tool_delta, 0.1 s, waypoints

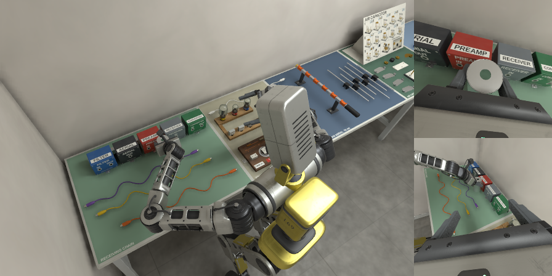R 168 853 814, -88 47 4, -14 -35 92, 110. L -208 1062 804, -40 58 71, 87 0 50, 58. Base. Camera 1156, 1 79 61, 100 -1 0

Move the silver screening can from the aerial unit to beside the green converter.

R500501499 L501565502499501500498 B501500500
